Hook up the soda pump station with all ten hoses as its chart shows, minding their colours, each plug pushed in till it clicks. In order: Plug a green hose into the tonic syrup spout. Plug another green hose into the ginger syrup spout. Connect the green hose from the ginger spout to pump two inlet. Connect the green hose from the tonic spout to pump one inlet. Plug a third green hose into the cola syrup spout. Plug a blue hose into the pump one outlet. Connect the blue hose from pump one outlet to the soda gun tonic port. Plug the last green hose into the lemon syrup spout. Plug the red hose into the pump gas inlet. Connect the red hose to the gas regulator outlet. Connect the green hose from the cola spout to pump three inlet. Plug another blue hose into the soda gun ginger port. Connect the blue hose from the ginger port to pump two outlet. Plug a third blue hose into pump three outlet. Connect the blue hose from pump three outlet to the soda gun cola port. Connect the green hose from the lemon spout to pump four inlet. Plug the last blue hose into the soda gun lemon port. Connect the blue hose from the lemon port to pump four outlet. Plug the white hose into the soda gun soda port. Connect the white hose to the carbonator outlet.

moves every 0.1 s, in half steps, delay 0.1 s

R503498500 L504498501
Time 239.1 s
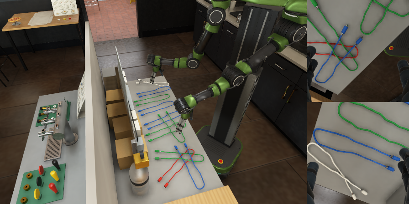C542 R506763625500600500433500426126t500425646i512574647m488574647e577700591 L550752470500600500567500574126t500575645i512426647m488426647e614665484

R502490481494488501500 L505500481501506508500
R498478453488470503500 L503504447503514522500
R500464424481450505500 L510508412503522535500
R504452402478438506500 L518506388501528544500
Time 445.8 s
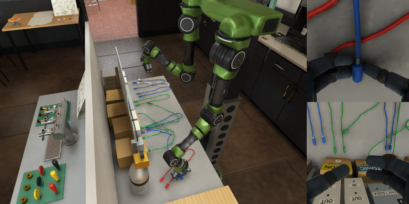C542 R485721586504598483543483411023t500479630i512520630m488519630e561703550 L539809408502600493595500530011t500515629i512487631m488486631e580703444

Li500502500
Lt500493497i500505497m500506497
Lt500486492i500510494m500513494
Lt500481487i500514491m500516491
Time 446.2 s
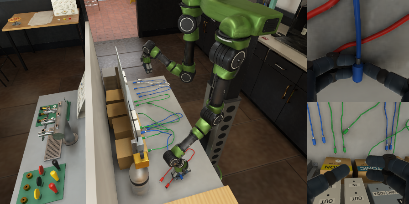C542 R485721586504598483543483411023t500479630i512520630m488519630e561703550 L539809408502600493595500530009t500514628i512489630m488487630e580703444

Lt500483488i500513492
Lm500515492
hold
hold
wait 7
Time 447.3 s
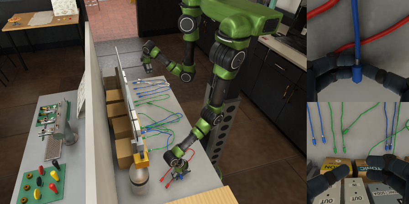C542 R485721586504598483543483411023t500479630i512520630m488519630e560703550 L539809408502600492595501530008t500512627i512489629m488487630e581703445

hold
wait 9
L504492501
L504480501
L503464502500502500500
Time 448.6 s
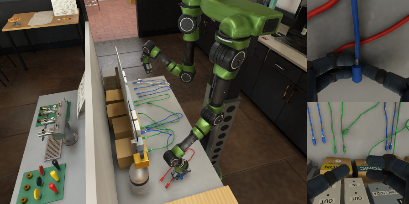C542 R485721586504598483543483411023t500479630i512520630m488519630e560703550 L539808408502600493595500530007t500512627i512489629m488487630e581704445

L499448504500506500500
L497418510499514502500
L495390516499524504500
L494372521496532512500
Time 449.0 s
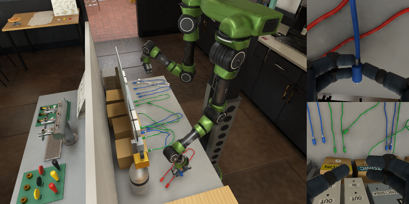C542 R485721586504598483543483411023t500479630i512520630m488519630e560703550 L539795409500600492597501523007t500512626i512489629m488487630e589703449

L496368522493538520500
L497366523489540524500
L496366522488542526500
L490366523486544525500
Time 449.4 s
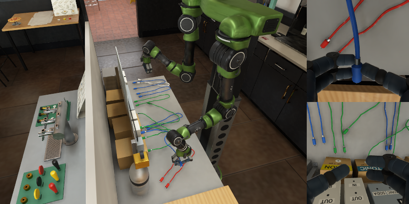C542 R485721586504598483543483411023t500479630i512520630m488519630e560703550 L537771413485598488599515498007t500512626i512488630m488487630e605700456

L485368523486544525500
L484374533487546523500
L485384549489548521500
L477406573493548522500
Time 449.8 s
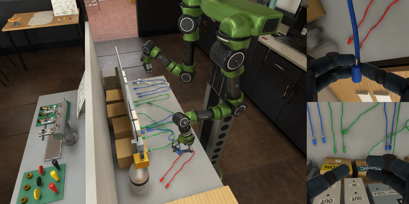C542 R485721586504598483543483411023t500479630i512520630m488519630e560703550 L534748419468594486591527470007t500512626i512488630m488487631e618695456

L465432594499546522500
L453460610504542521500
L448480617509538517500
L446494620512534514500
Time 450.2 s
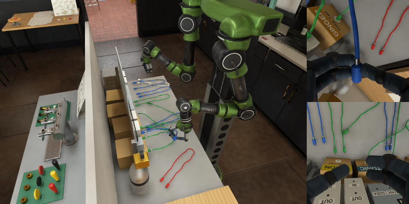C542 R486721586504598483543483411023t500479630i512520630m488519630e560703550 L526739437454589496576537447007t500511625i512488630m488486631e623694442

L446500623513532513500
L445500624513532510500
L445500624511534509500
L444500626511534506500
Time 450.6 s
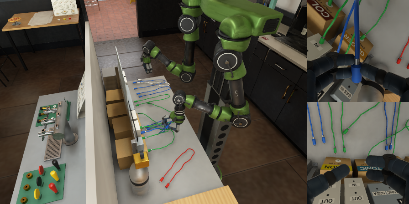C542 R485721586504598483543483411023t500479630i512520630m488519630e560703550 L515738459449585512562546436007t500511625i512488630m488486631e612698433

L445500624508534506500
L445500624506532505500
L445500624505532504500
L445500624502532501500
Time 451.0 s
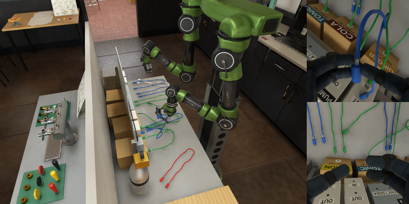C542 R485721586504598483543483411023t500479630i512520630m488519630e561703550 L504739481450583524547550427007t500511625i512488630m488486631e595702436

L446498623500532500500
L446498623498532499500
L444498621498532496500
L444496621496530495500
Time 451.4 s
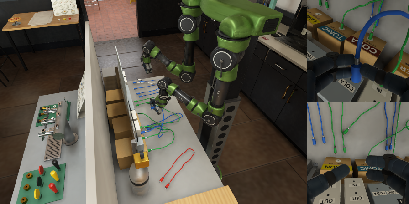C542 R485721586504598483543483411023t500479630i512520630m488519630e561703550 L494739504457584533532548418007t500511625i512488630m488486631e578703448

L444496621495528494500
L444498621492528491500
L444504619488526486500t500487492
L443520603483520477500
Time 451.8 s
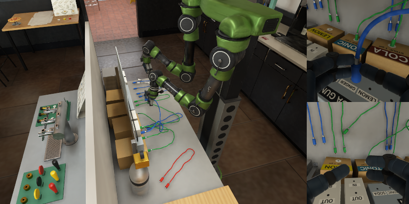C542 R485721586504598483543483411023t500479630i512520630m488519630e561703550 L483739526468588535520542411007t500511625i512488630m488486631e560699465

L445538584478514470500
L445544559478510473500
L444542530488508483500
L448532505495506494500
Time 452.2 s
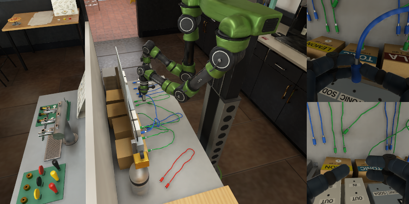C542 R485722587504598483543483411023t500479630i512520630m488519630e561703549 L472747538485596525518528406007t500511625i512488630m488486631e541686482

L456520491
L470510490
hold
hold
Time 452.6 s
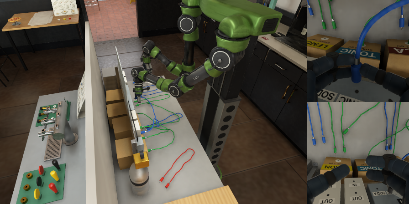C542 R485721586504598483543483411023t500479630i512520630m488519630e561703549 L466750537486596525517527405007t500511625i512488630m488486631e536682484

hold
L501498498
hold
hold
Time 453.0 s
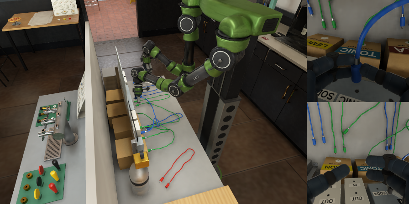C542 R485722586504598483543483411023t500479630i512520630m488519630e561703549 L466750537486596525517527405007t500511625i512488630m488486631e536682484

hold
L502498497
hold
L502498497
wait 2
L504498498
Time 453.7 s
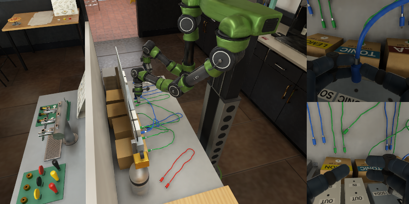C542 R485722586504598483543483411023t500479630i512520630m488519630e561703549 L466750537486596525517527405007t500511625i512488630m488486631e536682483

L498498496501500498500
L489496494
L480496493501500498500
L482496494501500498500
L486498495
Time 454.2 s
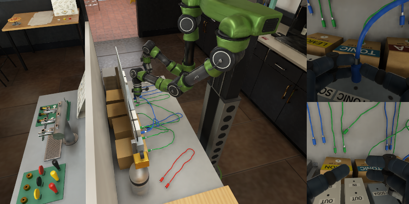C542 R485721586504598483543483411023t500479630i512520630m488519630e561703549 L464750536487596526517528405007t500511625i512488630m488486631e535681484

L486498495
L482498494500500500500
L480498493
L476496492
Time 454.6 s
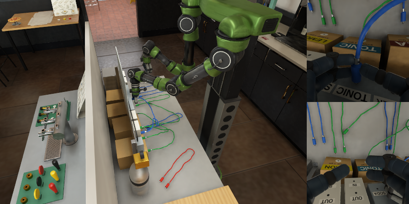C542 R485721586504598483543483411023t500479630i512520630m488519630e561703549 L460750535488596526517528405007t500511625i512488630m488486632e531679484

L472496491
L472496491
hold
hold
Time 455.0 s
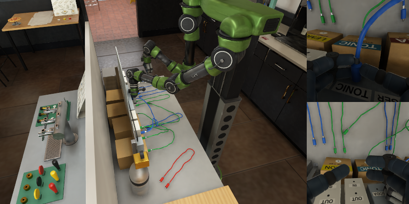C542 R486721587504598483543483411023t500479630i512520630m488519630e561703550 L459750535488596526517527405007t500511625i512488630m488486632e529677485

hold
hold
hold
hold
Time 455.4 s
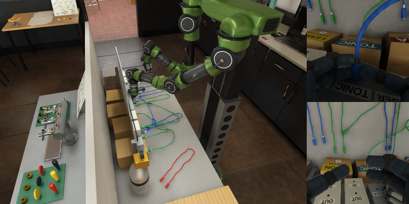C542 R486721587504598483543483411023t500479630i512520630m488519630e561703550 L458750535488596526517527405007t500511625i512488630m488486632e529677485

hold
L491496495
L498496496
L500496497t500492496i500509494m500512492
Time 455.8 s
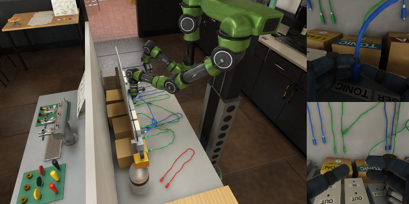C542 R486721587504598483543483411023t500479630i512520630m488519630e561703550 L458750535488596525517527405007t500511625i512488630m488486632e529677485

Lt500502502i500500498m500502497
Lt500509505i500494500m500496499
Lt500510505i500493500m500495499
Lt500509503i500494500
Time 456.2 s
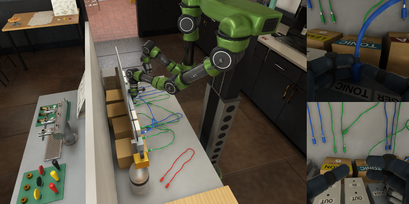C542 R485722586504598483543483411023t500479630i512520630m488519630e561703549 L458750535487596526517528405015t500516628i512484630m488483631e530677485

Lt500503501i500496500
Li500499500
R501502498
R495528496502500501500 Li500501500
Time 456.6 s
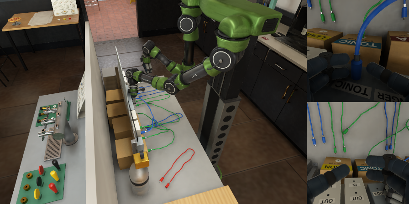C542 R485722586504598483543483411023t500479630i512520630m488519630e561703549 L458750534488596526517528405024t500521630i512480630m488480631e530677485

R485560493503502502500
R476590492505504504500
R470606492506504505500
R470614492508504506500
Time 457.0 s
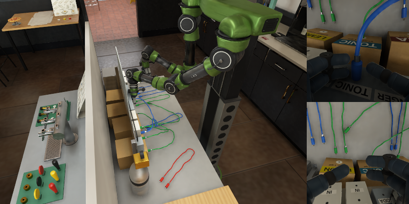C542 R482733586503599485542485411023t500479630i512520630m488519630e563703549 L458750535488596526517528405023t500521630i512481630m488480631e530677485

R470616492507506508500 L502496497
R470616492507506508500 L505482494
R470616492507506508500 L510464490
R469616491508504506500 L536450492
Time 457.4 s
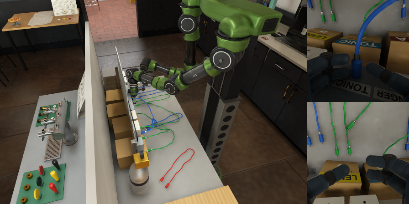C542 R475757584499599489539490409023t500479630i512520630m488519630e565703549 L459747534487596526517528405023t500521630i512481630m488480631e531679484

R469614491508504506500 L567444498502502501500
R468612493506504505500 L594442506510508513500
R469610494506504505500 L604440509519514525500
R470612492506506505500 L603446484520516530500
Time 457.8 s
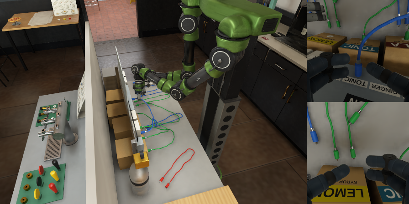C542 R469775583497600492537494407023t500479630i512520630m488519630e562703550 L469738535484594529514532406023t500521630i512481630m488480631e539686480

R469610491508506506500 L592454450516516528500
R465596490508504506500 L575468416510512520500m500501500
R462578491506504505500 L561480395502510514500
R472548494 L552488383497508510500
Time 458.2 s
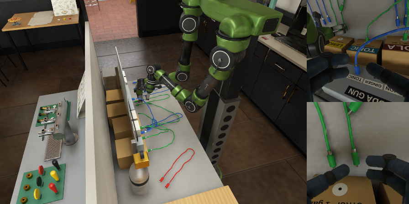C542 R462796582494600497534499406023t500479630i512520630m488519630e549703553 L486730523472587539499541409023t500521630i512481630m488481631e563700462

L549492381494506508500
L547492380492504504500
L547492380490504503500
L548492378487502500500
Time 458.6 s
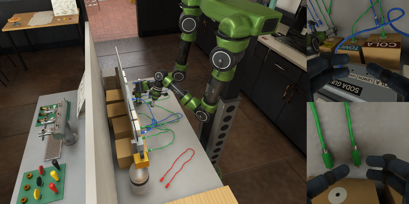C542 R460799582493600497534500406023t500479630i512520630m488519630e546703554 L494729502470588537494537407023t500521630i512481630m488481631e576703449

L547492380486502499500
L544492380487500497500
L544492380486498495500
L544492380486496492500
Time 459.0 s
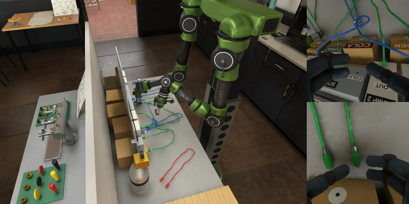C542 R461799582493600498534500406023t500479630i512520630m488519630e546703554 L502727483471591531494531405023t500521630i512481630m488481631e586703442

L546490381486496489500
L546490381487496487500
L544492380488496486500
L544492380491494483500
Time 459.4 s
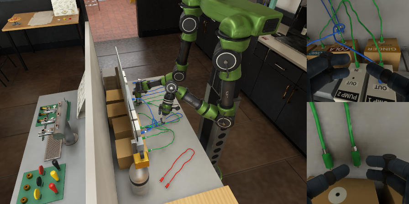C542 R461799582493600498534500406023t500479630i512520630m488519630e546703554 L511726459478595523498523403023t500521630i512481630m488481631e600701439

L544492380492492481500
L544492380495492481500
L543492379497492480500
L543492379498494483500
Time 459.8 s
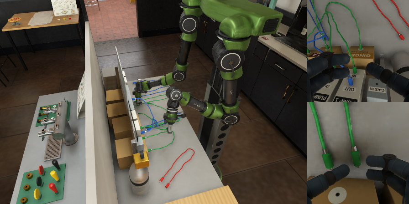C542 R461799582493600498534500406023t500479630i512520630m488519630e546703554 L519724437488597520505521402023t500521630i512481630m488481631e604701446

L543492379498496486500
L544494380
L546492379496500495500
L546492379494502498500
